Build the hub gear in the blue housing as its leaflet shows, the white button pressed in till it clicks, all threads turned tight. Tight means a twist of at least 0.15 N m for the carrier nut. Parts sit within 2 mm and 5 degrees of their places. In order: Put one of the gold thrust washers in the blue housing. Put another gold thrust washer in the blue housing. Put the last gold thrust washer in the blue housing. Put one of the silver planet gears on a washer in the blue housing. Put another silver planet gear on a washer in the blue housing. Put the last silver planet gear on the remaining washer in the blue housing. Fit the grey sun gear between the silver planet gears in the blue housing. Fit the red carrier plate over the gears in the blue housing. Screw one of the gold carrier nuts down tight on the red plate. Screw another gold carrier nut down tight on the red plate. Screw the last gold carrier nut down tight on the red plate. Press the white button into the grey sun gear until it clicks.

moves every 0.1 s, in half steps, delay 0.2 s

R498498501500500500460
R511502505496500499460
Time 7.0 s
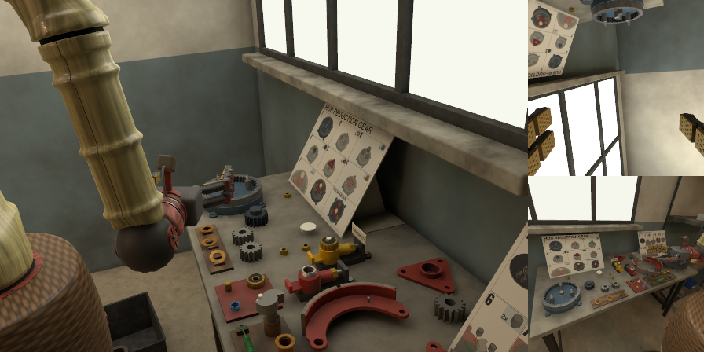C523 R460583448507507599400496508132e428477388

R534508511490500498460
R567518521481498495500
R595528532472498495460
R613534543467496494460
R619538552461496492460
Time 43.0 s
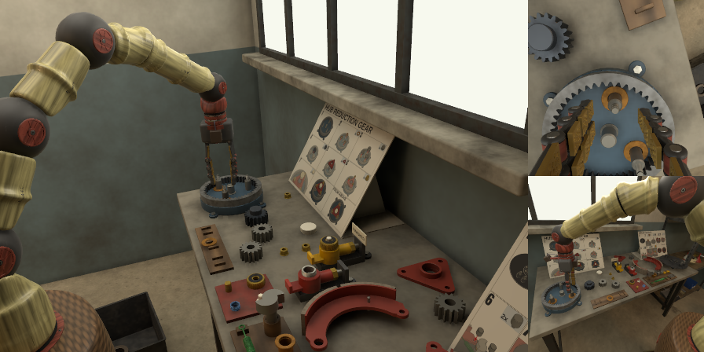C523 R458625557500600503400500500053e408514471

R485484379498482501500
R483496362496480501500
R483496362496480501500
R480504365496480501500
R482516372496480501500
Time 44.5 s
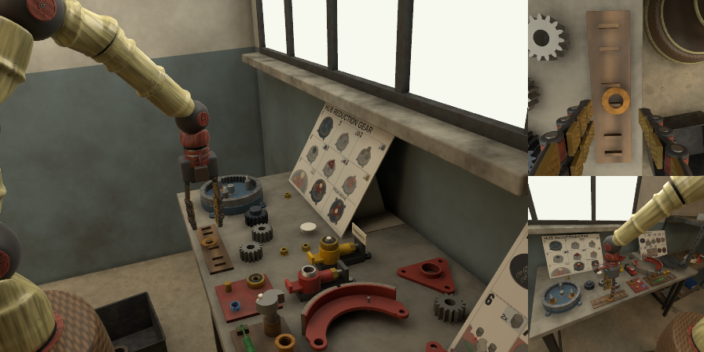C523 R452636505500600499405500469053e400499445

R499530498
R499546498
R499546498e524518529
R499540498e520514526
R499526498502500499500
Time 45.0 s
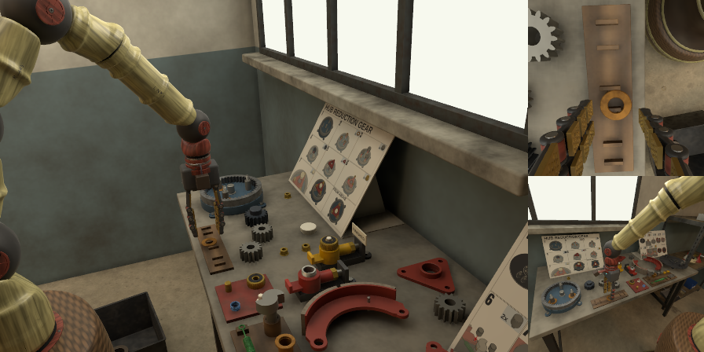C523 R452645506499600500405499470053e404502448

hold
R499500496
hold
R499498498500500500481
hold
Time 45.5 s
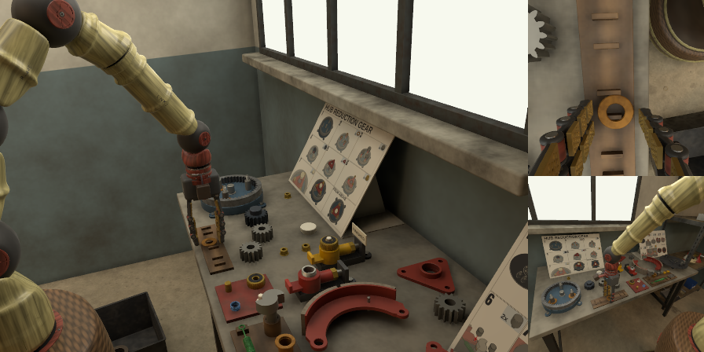C523 R451649505500600501405500470053e405503450

hold
hold
hold
hold
hold
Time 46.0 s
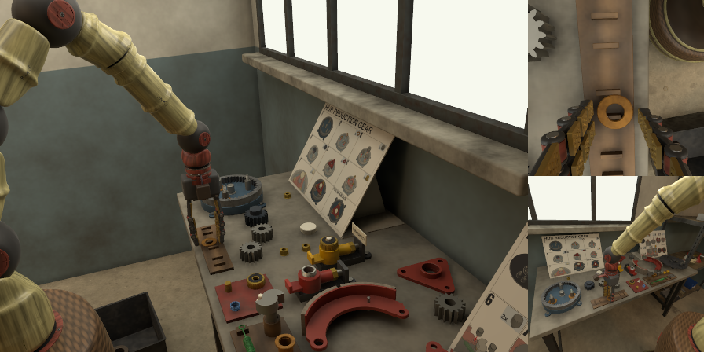C523 R451649506500600500405500470045e405503450

hold
hold
hold
R500496498500500500504
hold
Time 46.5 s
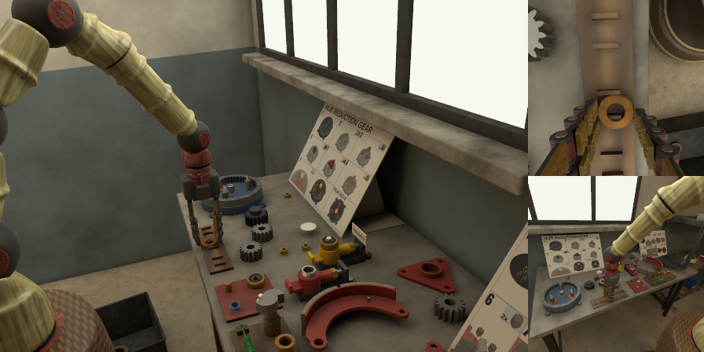C523 R451649506500600500405500470040e405503450

hold
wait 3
R501474496
R500446498500498500500
R503408503500482500500
R503390511500462500500
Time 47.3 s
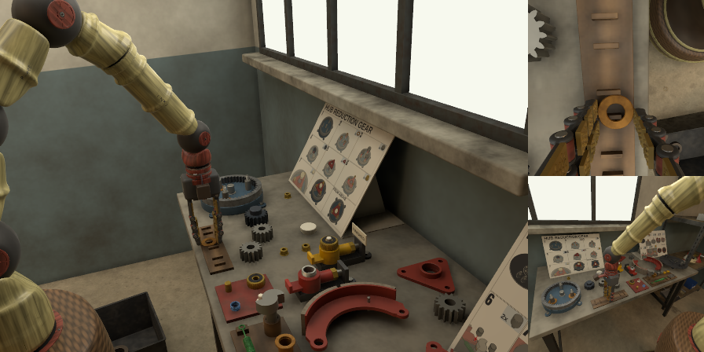C523 R452646506500600500405500470040e403501448

R515390539500442500500
R524410570500430500500
R535444601498422501500
R540474621500418502500
R544492629500416500500
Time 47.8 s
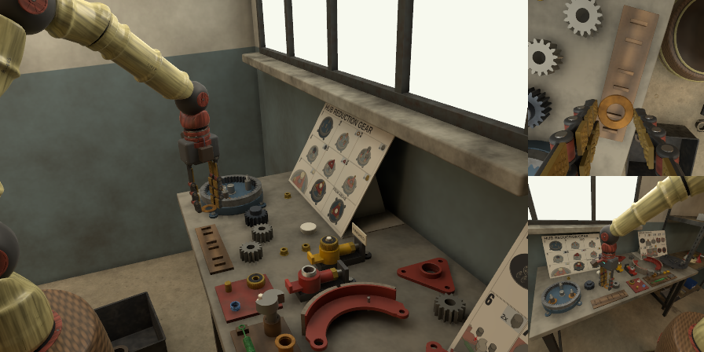C523 R455622515501600500425501434040e400498447

R544496630502416499500
R542496628502418499500
R540498629504418499500
R542498630502416500500
R541502626502418500500
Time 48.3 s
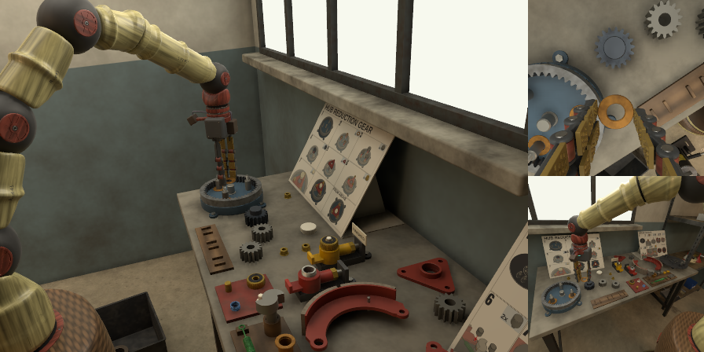C523 R465620548500600499487499401040e411513469

R537518608502430499500
R529536583502444499500
R517544549502464499500
R507542520502482499500
R501528502
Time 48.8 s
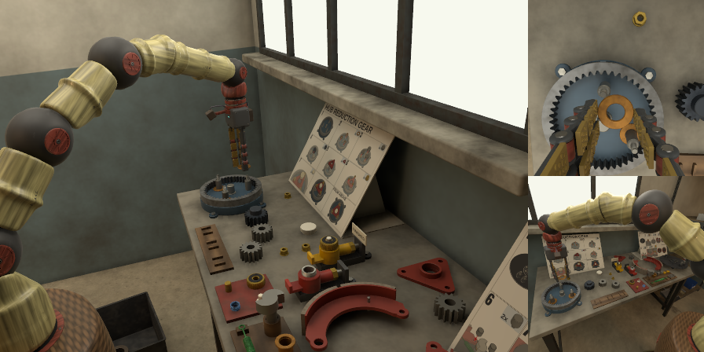C523 R474625575501600499545499411040e419535488

hold
hold
hold
hold
hold
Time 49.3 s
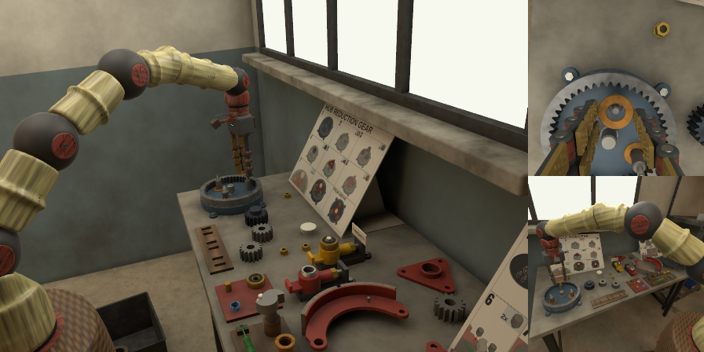C523 R475630576501600500549500413040e420537488

R497504495
R497514495
R497524495
R499528496
R499528496
